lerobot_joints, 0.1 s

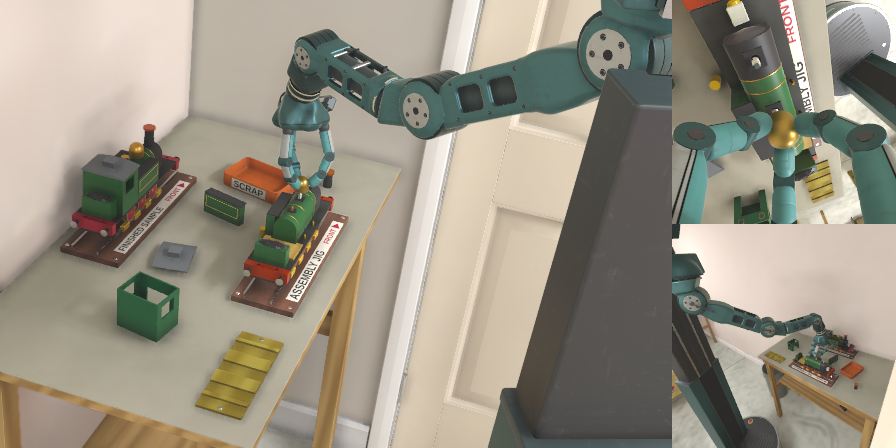R joints -34 49 45 -7 -70 -164, 534 309 149, -26 -9 -96, -91 -32 27, 21, tips 0 -20 152, 16 9 153, -16 9 152. Torso joints 833. Base. Camera -989 557 1013, 83 -18 -52, -13 -98 12
{"j1.pos": -34.4, "j2.pos": 49.0, "j3.pos": 44.6, "j4.pos": -6.5, "j5.pos": -70.2, "j6.pos": -164.0, "grip.pos": 14, "thumb_x.pos": 0.0, "thumb_y.pos": -19.7, "thumb_z.pos": 152.4, "index_x.pos": 15.8, "index_y.pos": 9.1, "index_z.pos": 152.6, "middle_x.pos": -16.3, "middle_y.pos": 9.4, "middle_z.pos": 151.9, "t1.pos": 832.7, "forward.pos": 0.0, "left.pos": 0.0, "turn_left.pos": 0.0}

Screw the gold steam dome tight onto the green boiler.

{"j1.pos": -34.4, "j2.pos": 49.2, "j3.pos": 43.6, "j4.pos": -6.5, "j5.pos": -69.5, "j6.pos": -163.9, "grip.pos": 4, "thumb_x.pos": -1.0, "thumb_y.pos": -11.6, "thumb_z.pos": 149.4, "index_x.pos": 3.8, "index_y.pos": 5.1, "index_z.pos": 147.4, "middle_x.pos": -8.0, "middle_y.pos": 4.3, "middle_z.pos": 148.6, "t1.pos": 832.7, "forward.pos": 0.1, "left.pos": 0.0, "turn_left.pos": 0.0}
